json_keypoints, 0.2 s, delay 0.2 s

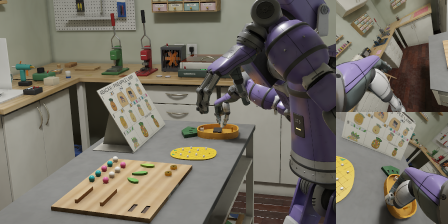R -21 -630 952, 1 0 -100, 38 -93 0, 2, tips 16 35 124, 16 60 125, 7 44 63, -10 42 56. L 427 235 1281, 0 0 -100, -100 0 0, 96, tips 15 12 123, 21 -106 124, 4 -106 125, -13 -107 122. Base. Camera 954 1235 1569, -35 -90 -26, -93 37 -4
{"right": {"points": [-21.7, -630.4, 1071.9, -25.2, -619.9, 951.9, -16.9, -640.2, 951.9], "thumb": [15.6, 35.0, 124.4], "index": [16.3, 59.9, 125.3], "middle": [6.9, 43.9, 62.8], "ring": [-9.8, 42.3, 55.7]}, "left": {"points": [426.2, 234.3, 1401.3, 368.6, 234.5, 1281.0, 484.6, 234.5, 1281.5], "thumb": [15.1, 12.0, 123.1], "index": [21.1, -105.7, 124.2], "middle": [4.0, -106.2, 125.3], "ring": [-12.5, -106.9, 121.5]}, "base": [0.0, 0.0, 0.000]}

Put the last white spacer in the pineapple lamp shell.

{"right": {"points": [-95.6, -691.7, 1060.8, -96.1, -680.8, 940.8, -95.5, -701.4, 940.7], "thumb": [17.7, 46.8, 120.5], "index": [17.9, 48.4, 121.6], "middle": [6.8, 43.9, 62.7], "ring": [-9.8, 41.5, 56.4]}, "left": {"points": [426.4, 234.0, 1401.3, 368.8, 234.4, 1281.1, 484.8, 234.4, 1281.5]}, "base": [-0.1, -0.2, 0.000]}
